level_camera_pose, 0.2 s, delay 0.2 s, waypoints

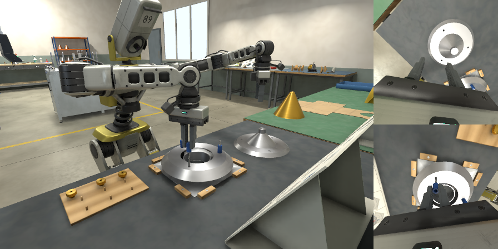R 3 271 580, 0 100 0, -89 0 46, 14. L 324 202 915, 0 100 0, -14 0 -99, 53. Base. Camera 1224, 0 34 94, 100 1 0
R501568395500600500411500546014 L581551479500600500486500401053 B500500500

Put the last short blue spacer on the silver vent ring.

R501575395500600500411500546000 L581550479500600500485500401053
